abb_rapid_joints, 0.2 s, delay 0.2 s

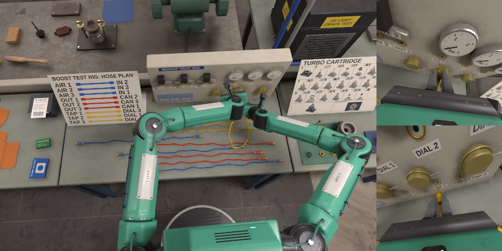R joints 84 48 -112 98 -156 40 -82, 730 -260 84, 76 11 -64, -2 -98 -20, 13. L joints 98 -6 -115 74 -131 53 -70, 733 -181 207, 75 -21 -63, -3 -96 28, 13. Torso joints 743. Base. Camera 152 86 1270, 37 -3 -93, -8 -100 0
T_ROB_R: MoveAbsJ [83.8,47.6,-112.0,97.6,-156.3,39.6,-82.3], vmax, fine, tool0;
T_ROB_R: g_MoveTo 12.8;
T_ROB_L: MoveAbsJ [98.4,-5.5,-114.5,74.3,-130.8,53.2,-69.6], vmax, fine, tool0;
T_ROB_L: g_MoveTo 12.7;
Set_torso [742.6];
Set_base [0.0,0.0,0.0];

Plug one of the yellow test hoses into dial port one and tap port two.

T_ROB_R: MoveAbsJ [84.9,45.9,-113.0,93.9,-152.3,36.6,-85.3], vmax, fine, tool0;
T_ROB_R: g_MoveTo 0.0;
T_ROB_L: MoveAbsJ [97.9,-6.4,-114.3,70.2,-128.6,51.0,-73.4], vmax, fine, tool0;
T_ROB_L: g_MoveTo 0.0;
